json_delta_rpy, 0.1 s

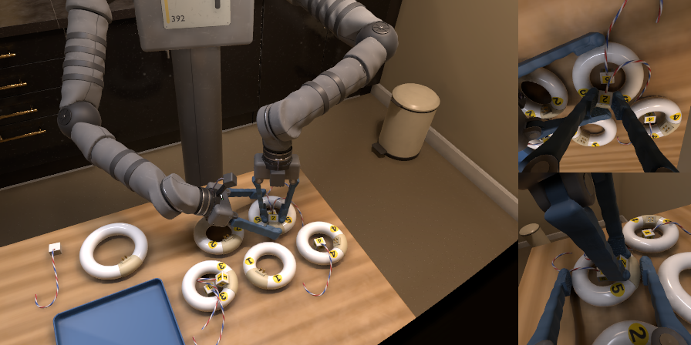R 562 96 28, -4 89 -46, 100 4 0, 116. L 586 104 45, 18 -3 -98, 21 98 0, 23. Camera 1220 -113 835, -69 19 -70, 23 97 4

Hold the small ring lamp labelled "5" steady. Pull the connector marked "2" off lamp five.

{"right": {"position": {"x": 0.6, "y": 0.1, "z": -0.4}, "grip": 0.86}, "left": {"position": {"x": -1.7, "y": 0.4, "z": 1.9}, "grip": 0.00}}
